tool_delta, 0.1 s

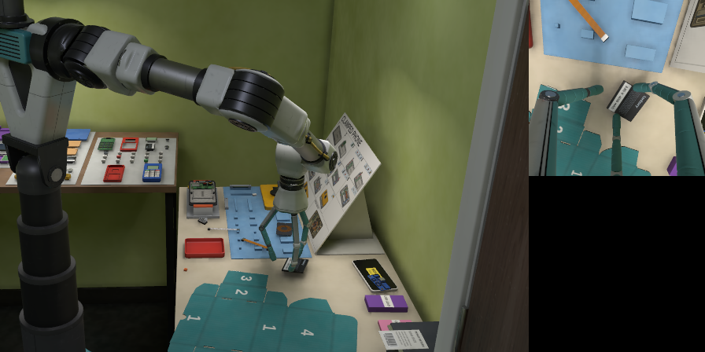R 93 846 1447, 0 100 0, 97 0 -26, 60, tips 0 -33 200, 33 19 201, -33 18 201. Base. Camera 1677, 2 39 92, 100 -4 0

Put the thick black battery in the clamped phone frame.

R501498493500500500485t500501500i486496497m514497497 B500500500
